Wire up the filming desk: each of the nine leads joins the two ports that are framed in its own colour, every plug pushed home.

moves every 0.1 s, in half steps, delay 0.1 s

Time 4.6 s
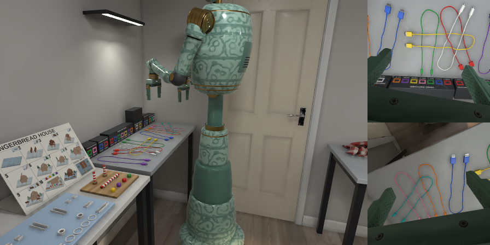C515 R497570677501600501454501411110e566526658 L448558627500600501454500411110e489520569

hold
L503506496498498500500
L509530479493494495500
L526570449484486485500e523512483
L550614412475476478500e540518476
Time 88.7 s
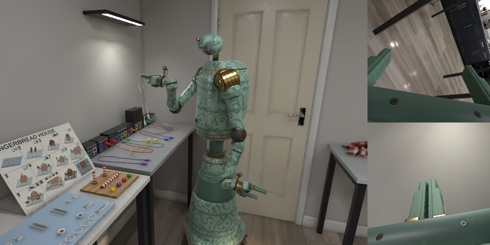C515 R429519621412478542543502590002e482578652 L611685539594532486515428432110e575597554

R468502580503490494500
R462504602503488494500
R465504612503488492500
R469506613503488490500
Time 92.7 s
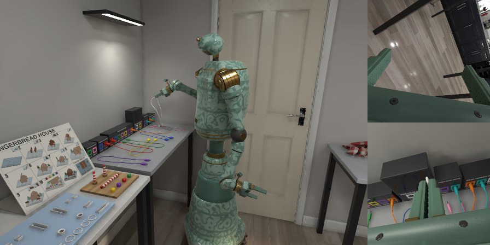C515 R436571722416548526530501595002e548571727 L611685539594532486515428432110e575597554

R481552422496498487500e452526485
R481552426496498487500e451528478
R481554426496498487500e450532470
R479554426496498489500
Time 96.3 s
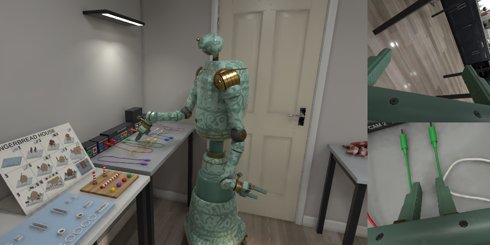C515 R412635640445582517530500595022e502593672 L611685539594532486515428432110e575597554

R508418513502528502500
R511422534502546502500
R518446569502554502500
R527474603502556500500
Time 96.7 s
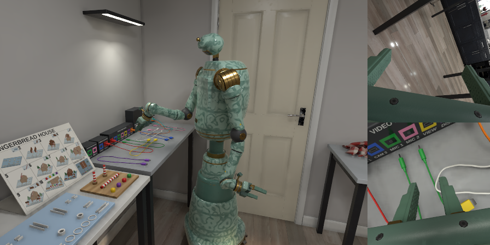C515 R415618648451581533557501582032e503593662 L611685539594532486515428432110e575597554

R534492622504556501500
R537502627504556501500
R537504627504554501500
R536504623504552501500
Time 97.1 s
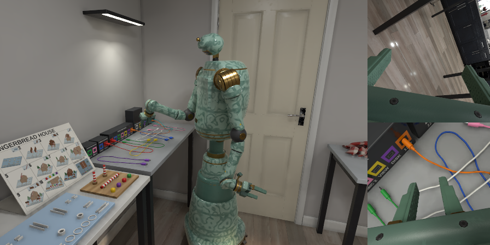C515 R421617671465580549582501557032e507595663 L611685539594532486515428432110e575597554

R536504625504554501500
R536504625504554501500
R536506625504554499500
R532508620504556499500
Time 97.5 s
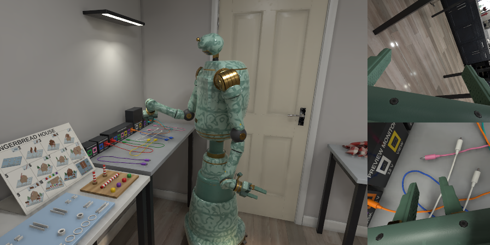C515 R429618698486579560598501521032e506595665 L611685539594532486515428432110e575597554

R519514604504556499500
R504522581504554499500
R491532549504544501500
R485534520502532500500
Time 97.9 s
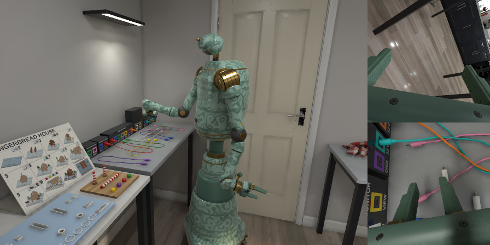C515 R431622718512577562598500481032e497591669 L611685539594532486515428432110e575597554

R491520505502516500500
R498506500
hold
hold
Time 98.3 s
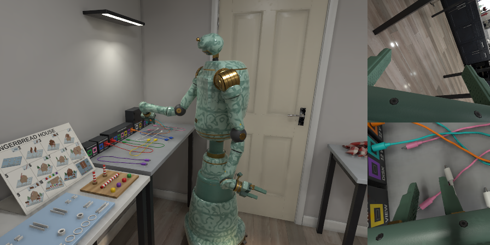C515 R430626719519576562596500471032e490587670 L611685539594532486515428432110e575597554

R517500493500494500500
R535500483500490500500
R543498480500488500500
R541498482500488500500
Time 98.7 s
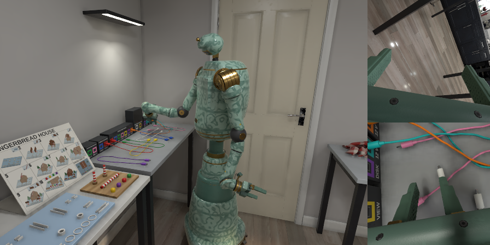C515 R435626717515577563597500476032e496590669 L611685539594532486515428432110e575597554

R524500489
R509502497
hold
hold
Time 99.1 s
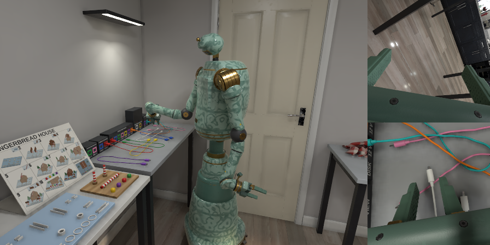C515 R439626715513576563598500480032e503593667 L611685539594532486515428432110e575597554

R504514515500500500490
R508530529
R509540534
R506538529498498500500
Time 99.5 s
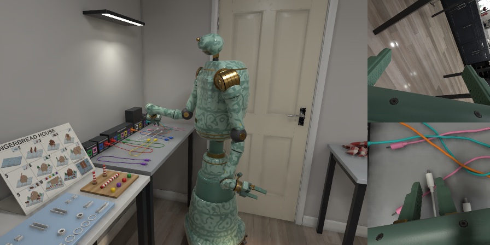C515 R440630719513576563598500480022e504594670 L611685539594532486515428432110e575597554

R503534519
R503528509500500500500
R502520502
R500512500
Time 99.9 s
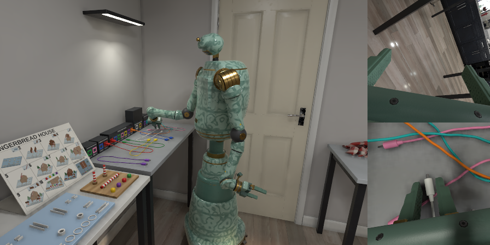C515 R441637723513577563598500480022e505594674 L611685539594532486515428432110e575597554

R500506500
hold
hold
hold
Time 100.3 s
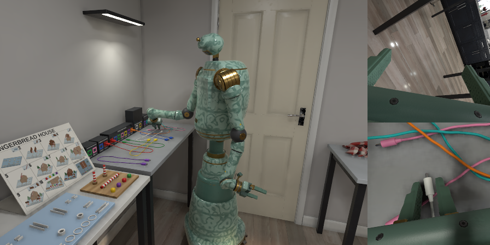C515 R441639723513577563598500480022e505594675 L611685539594532486515428432110e575597554

R500500500500500500478
hold
hold
hold
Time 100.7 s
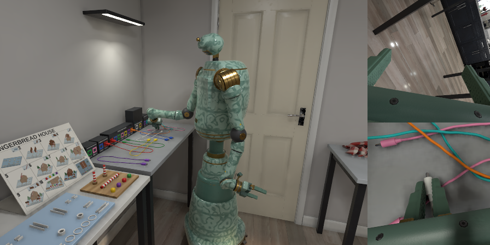C515 R441639723513577563598500480012e505594675 L611685539594532486515428432110e575597554

hold
hold
R502470498500498500500
R505438497500492502500
R500414498500480502500
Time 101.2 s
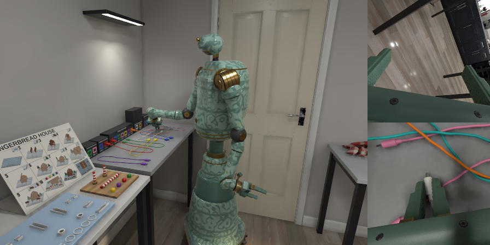C515 R441636723512577563598500481012e505594674 L611685539594532486515428432110e575597554

R494406499500466500500
R481430493500456498500
R470460487502450498500
R458482482502446500500
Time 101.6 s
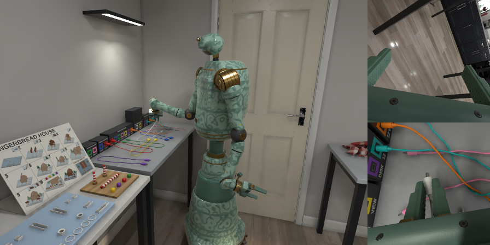C515 R439619721497577564600500504012e510596675 L611685539594532486515428432110e575597554

R457498477500446500500e526496558
R458504471498446502500
R461504466498446502500
R466504458500448500500
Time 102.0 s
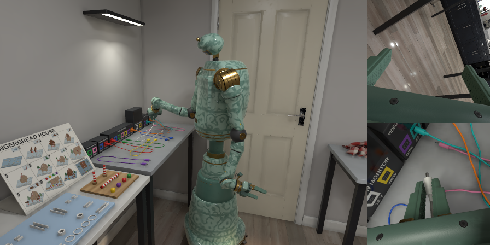C515 R430617716472577558590500544012e515595686 L611685539594532486515428432110e575597554

R469504453500446500500
R471508449498446502500
R471516451498446502500
R465534462498446500500
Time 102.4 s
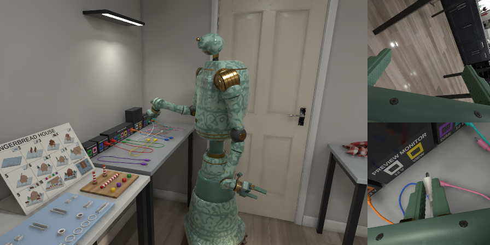C515 R423618706452576543566499575012e519592697 L611685539594532486515428432110e575597554

R459552476498450500500
R456552495498462502500
R454538511500476502500
R457522514500486502500
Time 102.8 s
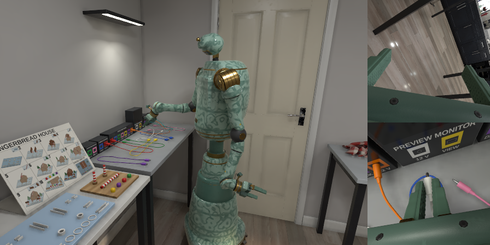C515 R414628701440577523536500593012e517586708 L611685539594532486515428432110e575597554

R466510509
R483502506
R495498503
R500498502500500500500
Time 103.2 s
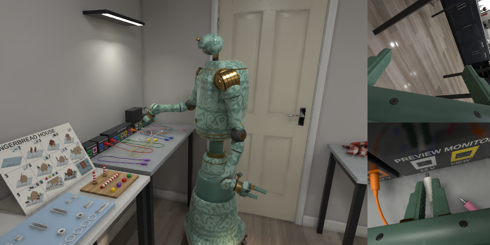C515 R407631703438576519530500596012e512584709 L611685539594532486515428432110e575597554

hold
R498498500
R494494501500498502500
R492492501
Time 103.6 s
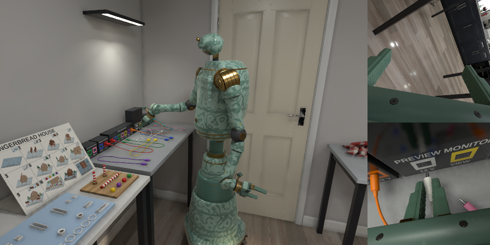C515 R407631703438576519530500596012e511584709 L611685539594532486515428432110e575597554

R491494503e497502495
R491498503
R492500501502500500500
R491498503
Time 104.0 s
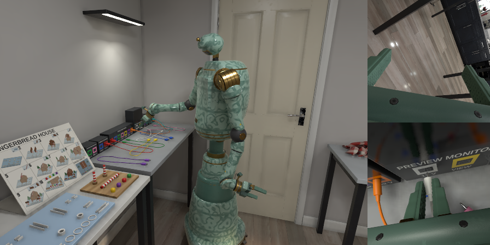C515 R405630704438576518529500596012e510584709 L611685539594532486515428432110e575597554

R489498504
R489498504
R491498503
R493498503500500502500
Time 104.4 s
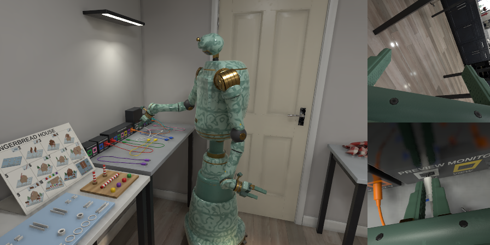C515 R403630704438576519528500596012e508583708 L611685539594532486515428432110e575597554

hold
hold
R487498504
R481498507
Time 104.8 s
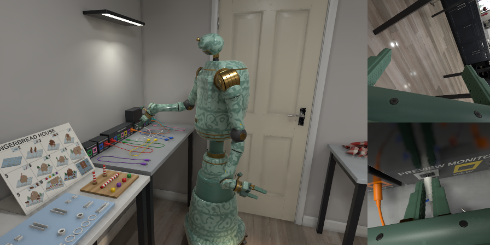C515 R403630704438576518528500596012e508583708 L611685539594532486515428432110e575597554

R479498507
R481498507
hold
R483498506
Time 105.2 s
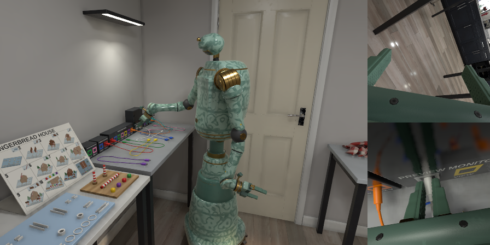C515 R402630705439577518528500596012e506583708 L611685538593533486515428432110e575597554

R493498503
R502498500
R504496499
hold
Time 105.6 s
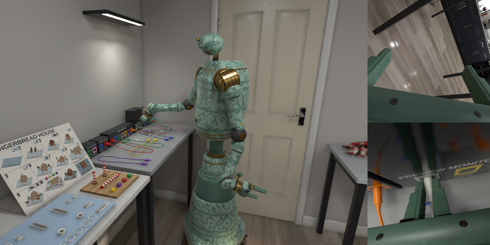C515 R402630705438576519528500596012e507583708 L611685539594532486515428432110e575597554

hold
R502498500
hold
hold
hold
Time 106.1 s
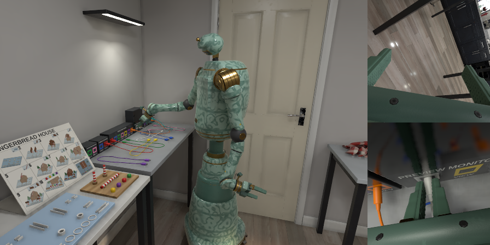C515 R402630705437576518528500596012e507583708 L611685539594532486515428432110e575597554

R502498500
hold
hold
hold
R502498500500500500520
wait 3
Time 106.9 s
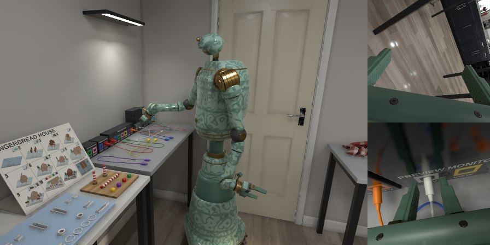C515 R402630705437576518528500596032e508583709 L611685539594532486515428432110e575597554

hold
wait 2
R502496498
R521474493498502498500
R541448486497506491500
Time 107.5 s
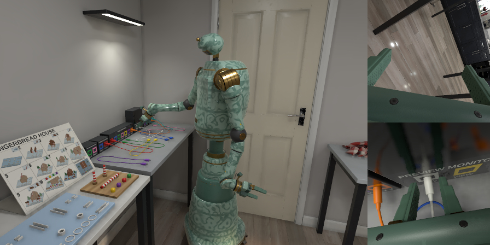C515 R402629705437576518528500596032e508583709 L611685539594532486515428432110e575597554

R548430479491516480500
R546424475486528470500e472508469
R543440480486540470500e463516450
R542462490489548476500e467520440
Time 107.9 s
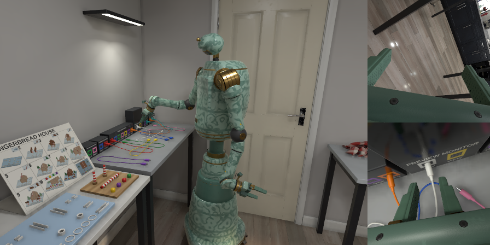C515 R412616700450584520540502592032e508584708 L611685539594532486515428432110e575597554

R542480500496554485500e477524436
R544492505501556490500e488526431
R544498507503558492500
R545504507505558495500
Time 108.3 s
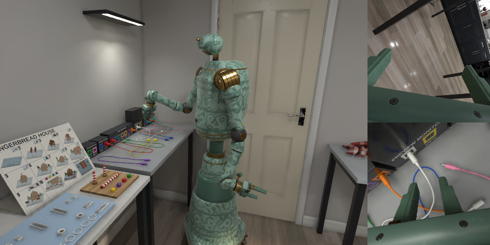C515 R421611700470590531571500570032e504589695 L611685539594532486515428432110e575597554

R548508501507558497500
R551508498510558500500
R554510492512558500500
R556514488514556500500
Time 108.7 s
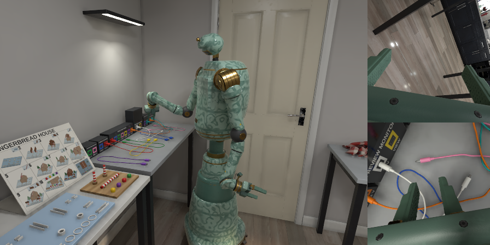C515 R431612700488589544594496534032e504593679 L611685539594532486515428432110e575597554

R557516484518554501500
R555520484520554499500e514502419
R548528487520556499500e506496422
R536534491518552501500e496494447
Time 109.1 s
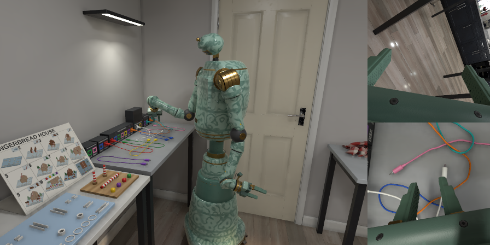C515 R444616697508583555600496492032e507595663 L611685539594532486515428432110e575597554

R518540501514540502500
R503542509510526503500
R497528508506514501500
hold
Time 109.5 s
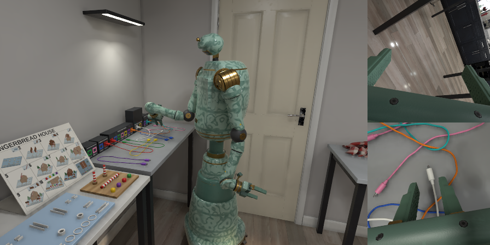C515 R448624697524577559593500462032e506594657 L611685539594532486515428432110e575597554

hold
hold
R508518513498494502490
R516536529498488502500
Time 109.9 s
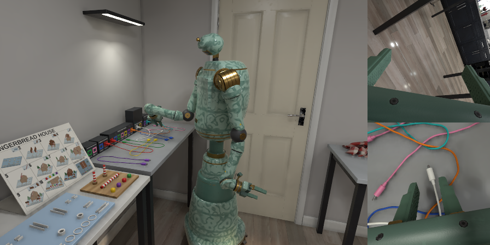C515 R448625697526576559592500460032e505594657 L611685539594532486515428432110e575597554

R519544533500486500500
R516544529500488500500
R509538520
R505532509
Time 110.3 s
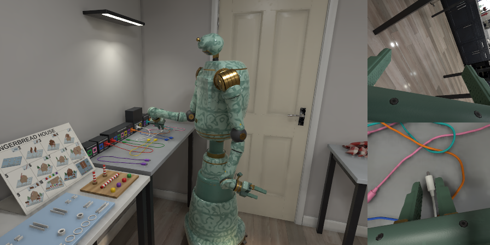C515 R451634704520577561595500468022e512597666 L611685539594532486515428432110e575597554

R501522504
R502514502
hold
R500502498
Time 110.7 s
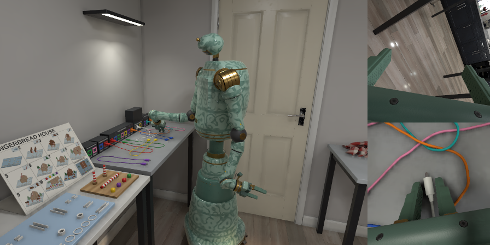C515 R452640705520577561595500469022e513597668 L611685539594532486515428432110e575597554

hold
hold
R500502498498498500479
hold
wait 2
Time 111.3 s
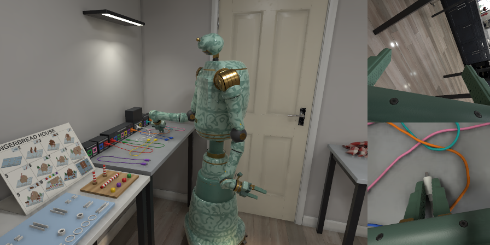C515 R452640705519577561595500470011e514597669 L611685539594532486515428432110e575597554

hold
hold
R504468499500498500500
R509432497498492500500
R512404500496482499500
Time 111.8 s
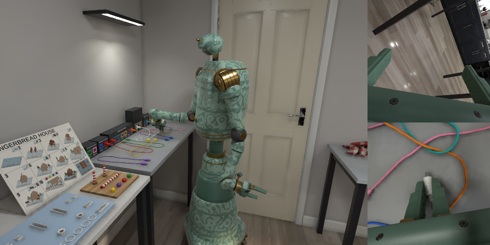C515 R452635705518577561596500472011e514597668 L611685539594532486515428432110e575597554

R515392508496472497500e518502499
R507398533495460495500
R494416564493450493500
R480444590493448493500
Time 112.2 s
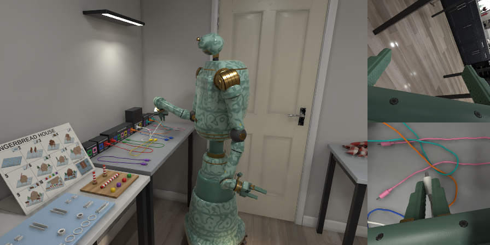C515 R454613709504580560600497497011e518598668 L611685539594532486515428432110e575597554

R470468605493448493500
R467484612495450493500
R470494615497450493500
R478504616499448492500
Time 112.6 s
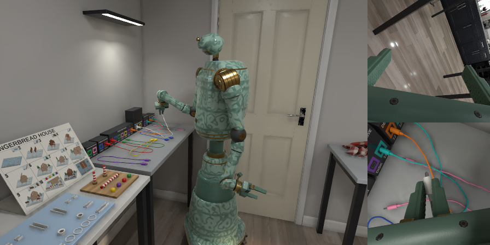C515 R447607732487583555593492535011e519594693 L611685539594532486515428432110e575597554

R488510618503448490500
R498514619510448489500
R505522616513448492500e557430579
R506532610517448494500e550444554
